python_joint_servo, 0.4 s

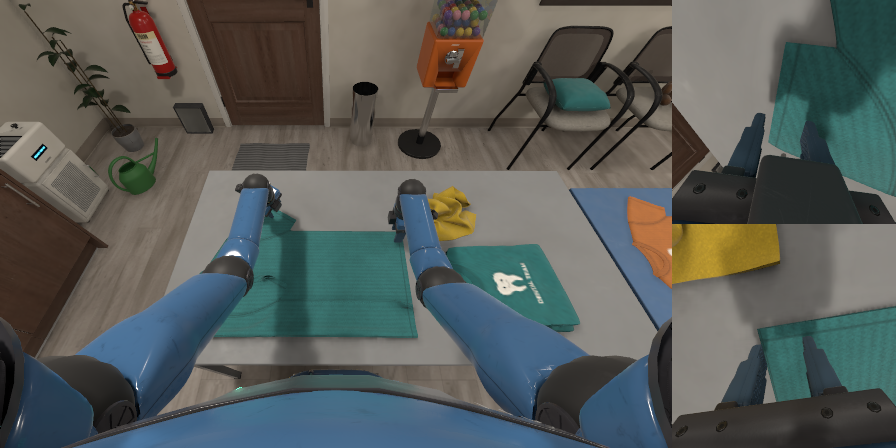R joints 0 32 55 0 -86 -91, 616 -218 813, 0 0 -100, -100 -1 0, 42. L joints 2 35 50 0 -64 -122, 709 230 832, 34 0 -94, -81 51 -30, 42. Torso joints 719. Base. Head 0 56. Camera 101 0 1633, 56 0 -83, 0 -100 0
right.servo_j([0.004, 0.551, 0.954, -0.002, -1.507, -1.582])
right.gripper.move(0.042)
left.servo_j([0.026, 0.614, 0.864, 0.008, -1.125, -2.134])
left.gripper.move(0.042)
torso.move(0.719)
base.move(0.000, 0.000, 0.000)
head.move(0.000, 0.977)

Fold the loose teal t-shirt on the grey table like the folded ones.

right.servo_j([0.004, 0.540, 1.024, -0.002, -1.566, -1.582])
left.servo_j([0.027, 0.600, 0.939, 0.008, -1.186, -2.133])
torso.move(0.705)
head.move(-0.002, 0.978)
